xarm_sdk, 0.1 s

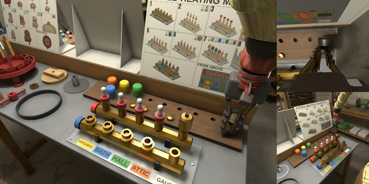R 510 -526 900, 0 0 -100, -27 -96 0, 13. Base. Camera 86 -332 1322, 78 17 -60, 21 -98 -2
arm.set_servo_cartesian([510.4, -526.3, 899.6, 180.0, 0.1, -15.7])
arm.set_gripper_position(87)
base.move(0.0, 0.0, 0.0)

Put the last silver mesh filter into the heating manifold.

arm.set_servo_cartesian([509.9, -525.3, 911.1, 180.0, 0.1, -15.7])
arm.set_gripper_position(1)
